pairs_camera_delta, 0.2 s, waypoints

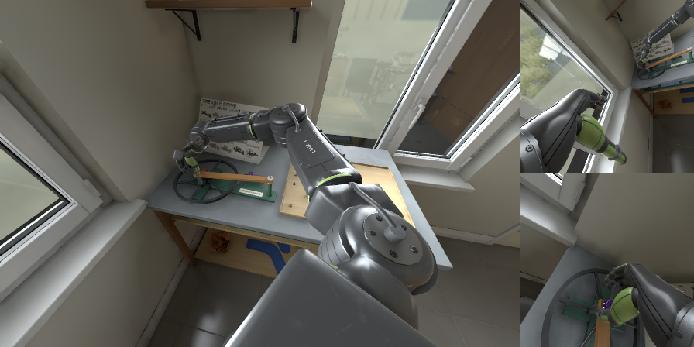R -288 -10 723, 0 73 69, -91 -29 31, 42, tips 14 17 125, 23 74 125, 6 74 125, -10 40 66, -21 39 59. L -319 194 -41, -10 56 82, 35 79 -49, 96, tips 15 12 123, 21 -106 124, 4 -106 125, -13 -107 122, -28 -104 102. Base. Head -48 42. Camera 616, 0 -74 -67

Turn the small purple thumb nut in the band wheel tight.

R: position x=+21 y=+9 z=-11 rotation rx=+0.0 ry=+0.1 rz=+0.1 grip=-2 thumb thumb_x=+2 thumb_y=+2 thumb_z=+0 index index_x=+0 index_y=+0 index_z=+0 middle middle_x=+0 middle_y=+0 middle_z=+0 ring ring_x=+0 ring_y=-1 ring_z=+0 little little_x=-1 little_y=+0 little_z=+0 | L: position x=+0 y=+1 z=+0 | base forward=+0 left=+0 turn_left=+0.0
